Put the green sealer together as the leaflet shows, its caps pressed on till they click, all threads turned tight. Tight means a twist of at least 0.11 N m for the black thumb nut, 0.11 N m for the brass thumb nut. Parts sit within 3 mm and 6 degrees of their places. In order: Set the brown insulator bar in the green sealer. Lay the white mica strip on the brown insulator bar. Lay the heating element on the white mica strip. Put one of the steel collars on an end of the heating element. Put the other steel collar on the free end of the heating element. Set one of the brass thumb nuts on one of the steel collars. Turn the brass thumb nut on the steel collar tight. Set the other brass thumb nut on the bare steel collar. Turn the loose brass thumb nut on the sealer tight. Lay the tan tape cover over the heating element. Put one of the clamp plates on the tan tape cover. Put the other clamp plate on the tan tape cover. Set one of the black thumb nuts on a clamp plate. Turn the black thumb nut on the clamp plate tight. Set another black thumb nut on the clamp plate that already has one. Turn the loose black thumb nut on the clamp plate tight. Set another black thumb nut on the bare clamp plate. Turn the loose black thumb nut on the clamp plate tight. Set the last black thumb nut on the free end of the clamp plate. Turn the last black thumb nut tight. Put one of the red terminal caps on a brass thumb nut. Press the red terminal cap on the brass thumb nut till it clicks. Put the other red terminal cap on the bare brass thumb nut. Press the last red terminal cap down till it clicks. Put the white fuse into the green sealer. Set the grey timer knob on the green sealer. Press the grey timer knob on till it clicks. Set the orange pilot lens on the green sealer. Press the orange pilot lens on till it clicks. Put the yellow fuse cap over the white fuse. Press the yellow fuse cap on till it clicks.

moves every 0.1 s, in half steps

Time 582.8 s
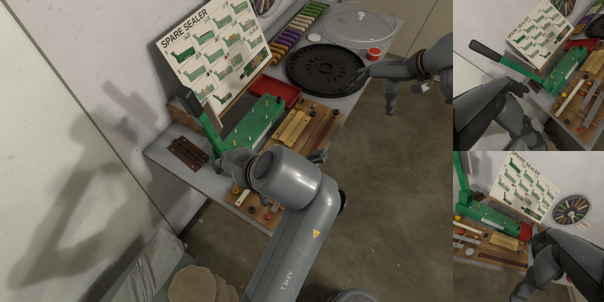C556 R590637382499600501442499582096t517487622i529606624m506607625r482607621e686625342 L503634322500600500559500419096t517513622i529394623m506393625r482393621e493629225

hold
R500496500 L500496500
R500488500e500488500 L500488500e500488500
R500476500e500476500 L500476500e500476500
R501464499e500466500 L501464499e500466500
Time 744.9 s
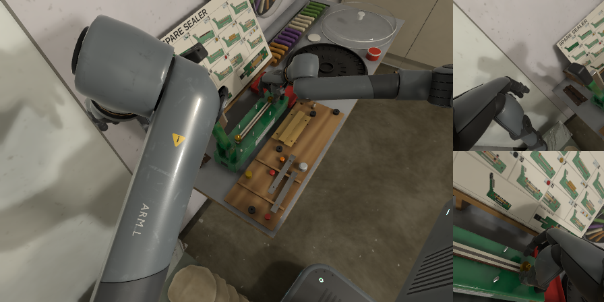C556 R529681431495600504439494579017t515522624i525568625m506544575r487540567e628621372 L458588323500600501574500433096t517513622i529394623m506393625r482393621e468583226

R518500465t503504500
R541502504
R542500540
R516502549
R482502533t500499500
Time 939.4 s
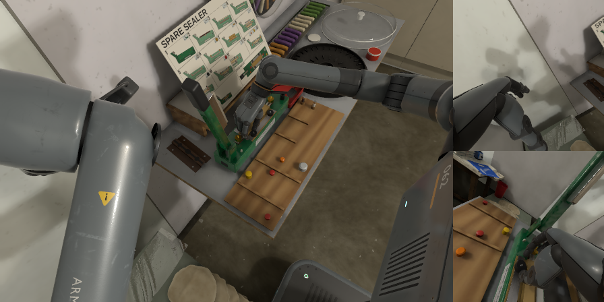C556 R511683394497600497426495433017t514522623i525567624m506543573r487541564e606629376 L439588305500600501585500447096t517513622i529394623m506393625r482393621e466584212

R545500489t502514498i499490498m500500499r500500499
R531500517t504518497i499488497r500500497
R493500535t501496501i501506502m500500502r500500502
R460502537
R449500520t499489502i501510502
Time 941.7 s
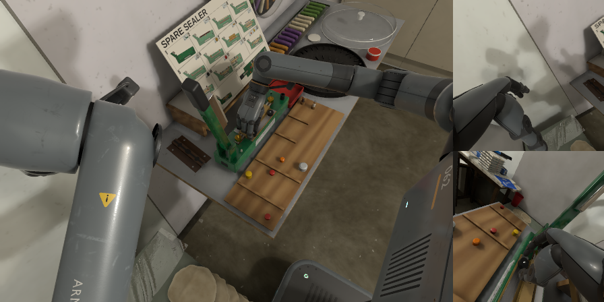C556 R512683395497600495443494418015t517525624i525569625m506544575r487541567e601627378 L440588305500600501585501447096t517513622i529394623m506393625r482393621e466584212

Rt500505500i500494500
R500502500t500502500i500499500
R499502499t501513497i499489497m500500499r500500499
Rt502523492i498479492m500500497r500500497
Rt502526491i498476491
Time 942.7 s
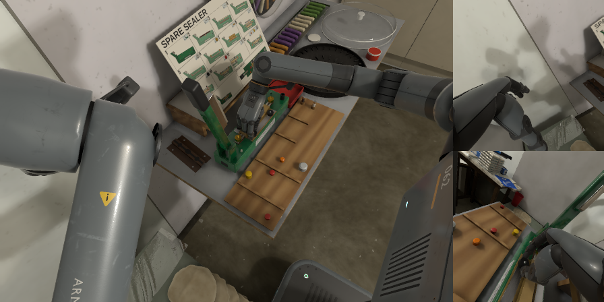C556 R512683395498600495443495418006t516531623i525562624m506544569r487541561e601627378 L440588305500600501585501447096t517513622i529394623m506393625r482393621e466584212

Rt502507498i499494498m500500497
Rt502505499i500495499m500500497r500501498
R500500500500504500500t501504499i499497499
R500500500500516500500i499496499r500501500
R500500500500528500500m500500501
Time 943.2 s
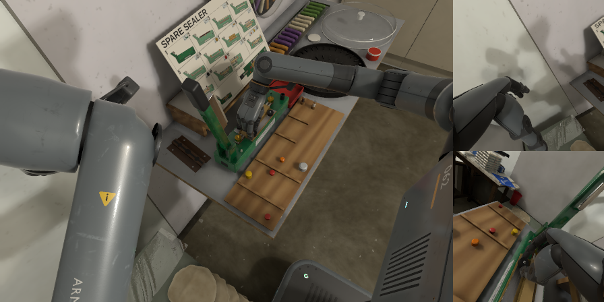C556 R512683395498600495439495421007t517530623i525563625m506544565r487542558e602628378 L439588305500600501585500447096t517513622i529394623m506393625r482393621e466584212

R500500500499532501500r500500501
R500500500499530501500t502506499i499494499
R501502499500520500500i500495499
R501502499t503504499i500497499
Rm500500501r500500501
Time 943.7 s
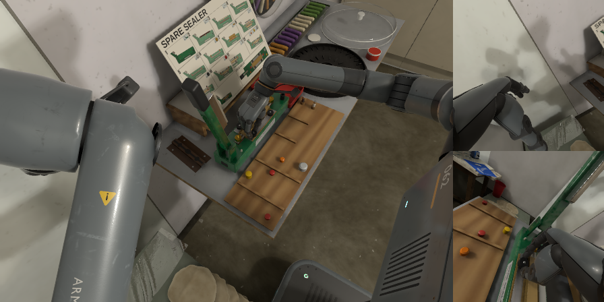C556 R512683395497600496424495436007t515530623i525563625m506544567r487542559e608629376 L439588305500600501585500447096t517513622i529394623m506393625r482393621e466584212

hold
Rm500500502r500500502
Rt504508499i499493498m500500501r500500501
Rt504512497i499489496m500500499r500500499
R501500499500502500500t505513497i499488496m500500497r500501497
Rt504511497i499490497
Ri499491497m500500497r500501498
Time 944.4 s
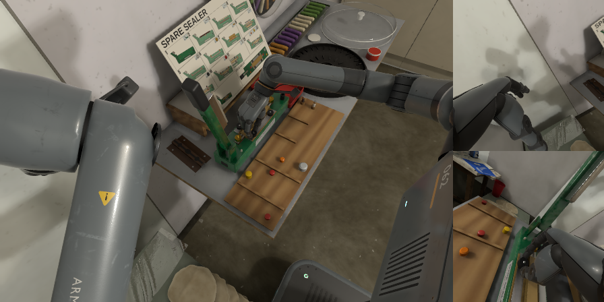C556 R512683396497600496423495436006t516530623i525562624m506544565r486543558e608629376 L439588305500600501585500447096t517513622i529394623m506393625r482393621e466584212

Rt503508498i499493498
Rt501502499i500498499m500500501r500500501
Rt500499500i500501500
Rt500499500i500501500
R501500499500496500500t501498500i500502500
R501500499500484500500t501497500i500502500
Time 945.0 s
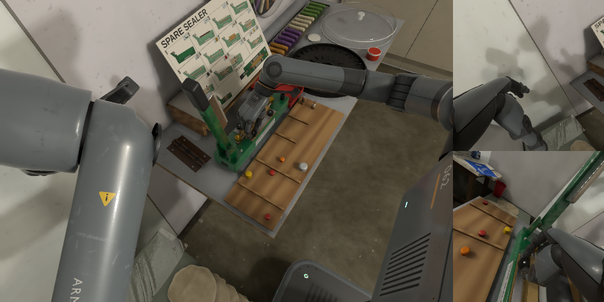C556 R512683395497600496425495434010t515528623i525565625m506544566r487543559e608629376 L440588305500600501585501447096t517513622i529394623m506393625r482393621e466584212

R499500499500472500500t501496500i500503500
R497500500500468500500i500502500
R499500501500470500500t502502500i500498500m500500509r500498508
R499500501500480500500t502506499i500495499
R499500499t503521494i499481493m500500505r500498504
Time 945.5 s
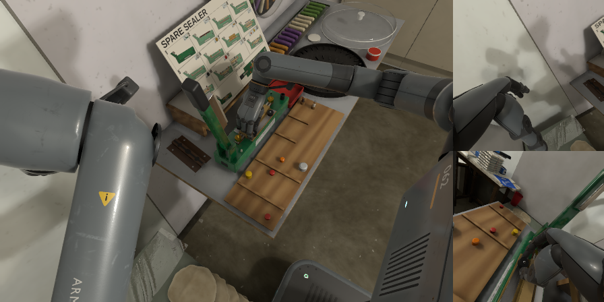C556 R512683395498600495443495418008t517529623i525564624m506544574r487541566e601628378 L439588305500600501585500447096t517513622i529394623m506393625r482393621e466584212

Rt504536485i497467483m500500497r500500498
Rt505538482i497465480m500500497
Rm500500497r500500497
R500498500500502500500t508535483i497467482m500500497r500500497
R499500501500516500500t509531486i498471485
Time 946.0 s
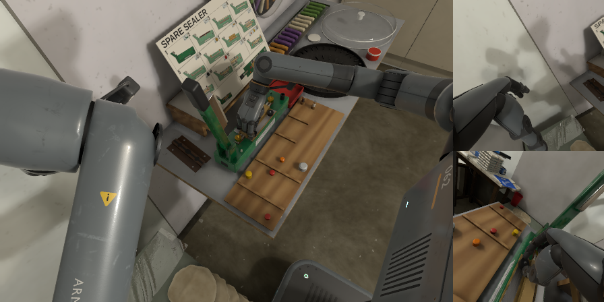C556 R512682395497600495441494419000t513536621i525557622m506544569r487541561e601628378 L440588305500600501585501447096t517513622i529394623m506393625r482393621e466584212

R499500501500530500500t509526490i498476489m500500497r500500497
R501508501500538500500t506514495i499485493m500500497
R501508501500540500500t505507498i499492497m500500497r500501497
R501508501500538500500t505503500i500497499m500500497
R503508500499538499500t505499501i500499500m500501498
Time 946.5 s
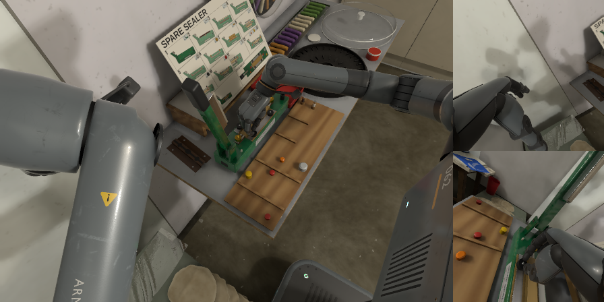C556 R512682395496600497417495444000t513538621i524556622m506544564r487542557e610630375 L440588305500600501585501447096t517513622i529394623m506393625r482393621e466584212

R503510500499538499500t504497502i500502501r500501499
R504510499499536499500t504495501i501504501r500501500e533504487
R506510497499524499500t503494502i500506502m500500502r500500501
Ri500506502m500499503r500499503
Rt503495502i500502501m500499504r500499503
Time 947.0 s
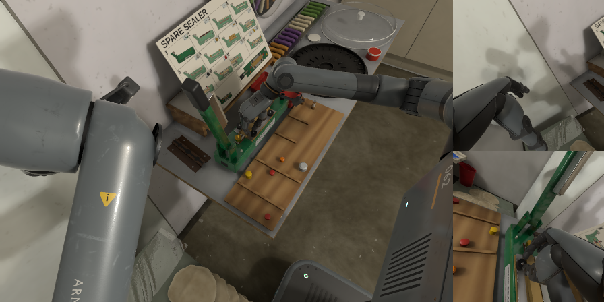C556 R512681396495600498408495462000t514537621i525561624m506544566r487542559e616630373 L440588305500600501585501447096t517513622i529394623m506393625r482393621e466584212

Rt503493503i500502501m500500509r500499508
Rt504491503m500499508r500498507
Rt504490503m500500506r500499506
Rt505489503
Rt505489503
Rt505486503i500502500
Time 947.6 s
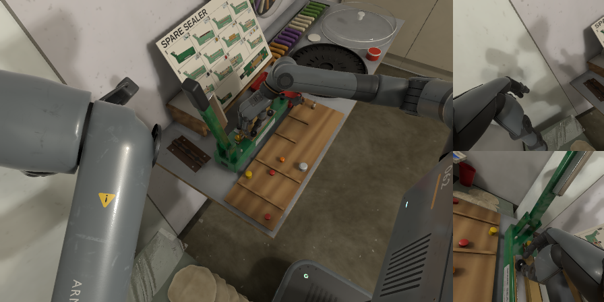C556 R511681396495600498408495462003t516534623i525563625m506544575r487540567e616630373 L439588305500600501585501447096t517513622i529394623m506393625r482393621e466584212

Rt505480502i501507500
Rt505478501
Rt504482500
Rt498499499
Rt496508499
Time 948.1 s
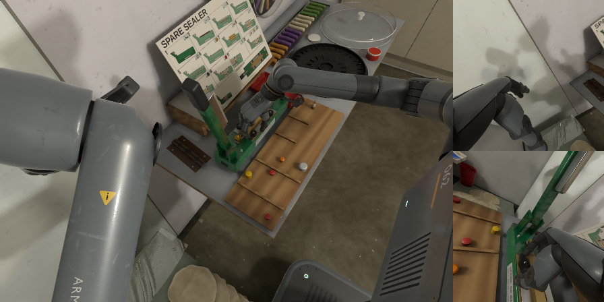C556 R512683396496600497407495462026t520514624i526570625m506544575r487540567e616631373 L440588305500600501585500447096t517513622i529394623m506393625r482393621e466584212

Ri500499500
Rt498507500
hold
R497500500t499506500
Rt499505499i500496499
Rt499513497i499488497m500500498r500500498
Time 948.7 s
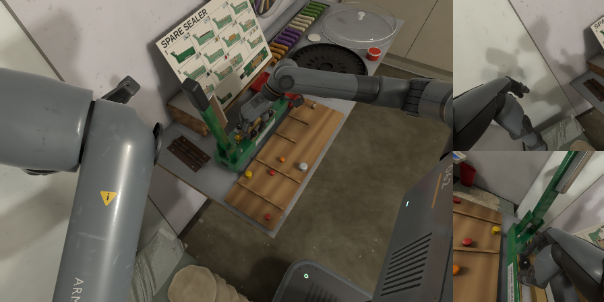C556 R513683395496600497407495463019t518520624i525567624m506544575r487540567e616631373 L440588305500600501585501447096t517513622i529394623m506393625r482393621e466584212

Rt500521495i498481494m500500497r500500497
Rt500521495m500500497r500500497
Rt497501500i501507501m500500502r500500502
R497498506i501510502
Rt494497501i501511503
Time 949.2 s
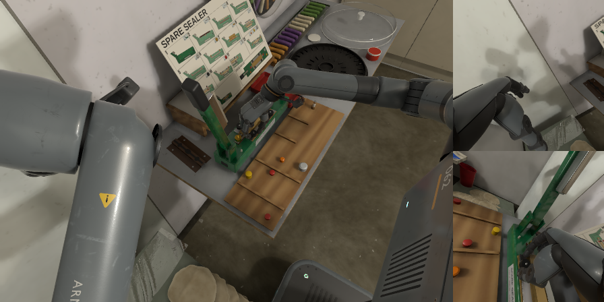C556 R513683395496600497407495463015t521524624i525568625m506543575r487540567e616631373 L440588305500600501585501447096t517513622i529394623m506393625r482393621e466584212

Rt493498500i500505501
Ri500499500
Rt493501499
R499500504501500501500
Rt493502500
Rt493503500
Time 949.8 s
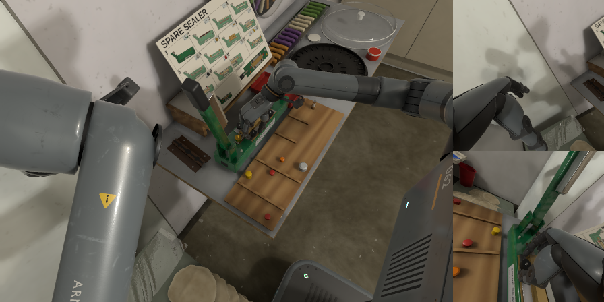C556 R513683394496600497407495463017t518522624i525569625m506544575r487540567e617631372 L440588305500600501585501447096t517513622i529394623m506393625r482393621e466584212

Rt493503499
hold
R496500507t494504499
R496498507501496501500t494504499
R496498507501482501500
R496500507501468501500t493504498
R494500508501462501500t493504498
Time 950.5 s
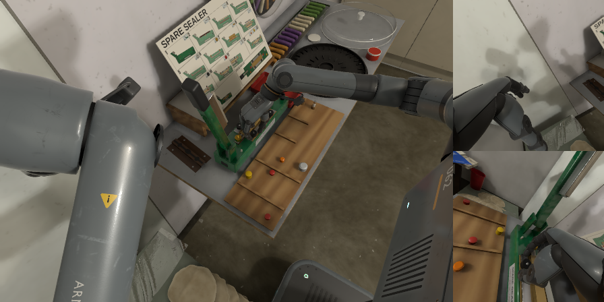C556 R513683394496600496412495452016t518523624i525569625m506544575r487540567e614630374 L440588305500600501585501447096t517513622i529394623m506393625r482393621e466584212

R493500510501460501500
R489498511500460503500t491504498
R489498511501460504500
R489498511501460504500t487504499
R486498511501462504500t490503500i500497500 L494504503
